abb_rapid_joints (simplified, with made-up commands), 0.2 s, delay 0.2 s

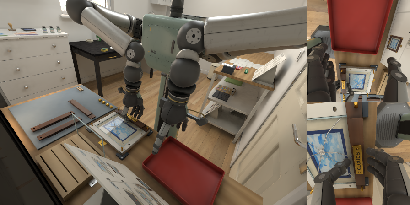R joints 105 3 -110 114 -67 6 19, 378 32 43, 0 -1 -100, -100 -1 0, 35, tips 0 -28 145, 23 24 147, 0 25 147, -23 26 146. L joints 128 52 -125 124 -74 16 -23, 444 273 141, 0 -1 -100, 100 0 0, 126, tips 0 76 145, 23 -74 146, 0 -74 147, -23 -70 150. Torso joints 690. Base. Camera 763 404 498, -69 -46 -56, -60 79 11
T_ROB_R: MoveAbsJ [104.8,3.2,-110.4,113.8,-67.0,5.8,18.6], v10, fine, tool0;
T_ROB_R: g_MoveTo 35.2;
T_ROB_R: Set_thumb [0.0,-27.7,144.7];
T_ROB_R: Set_index [23.0,24.3,146.9];
T_ROB_R: Set_middle [0.0,25.2,146.8];
T_ROB_R: Set_ring [-23.0,25.7,146.3];
T_ROB_L: MoveAbsJ [127.6,52.1,-124.7,123.7,-74.2,16.2,-22.7], v10, fine, tool0;
T_ROB_L: g_MoveTo 126.1;
T_ROB_L: Set_thumb [0.0,75.6,145.2];
T_ROB_L: Set_index [23.0,-74.2,146.3];
T_ROB_L: Set_middle [0.0,-73.7,146.8];
T_ROB_L: Set_ring [-23.0,-69.9,150.1];
Set_torso [689.9];
Set_base [0.0,0.0,0.0];

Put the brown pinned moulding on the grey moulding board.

T_ROB_R: MoveAbsJ [104.6,3.2,-110.6,113.8,-66.9,5.4,18.5], v10, fine, tool0;
T_ROB_R: g_MoveTo 21.2;
T_ROB_R: Set_thumb [0.0,-20.5,144.7];
T_ROB_R: Set_index [23.0,14.8,146.9];
T_ROB_R: Set_middle [0.0,17.3,146.8];
T_ROB_R: Set_ring [-23.0,19.4,146.3];
T_ROB_L: Set_thumb [0.0,75.7,145.1];
T_ROB_L: Set_index [23.0,-73.8,146.4];
T_ROB_L: Set_middle [0.0,-73.3,146.9];
T_ROB_L: Set_ring [-23.0,-74.9,147.1];
Set_base [0.1,-0.1,0.0];
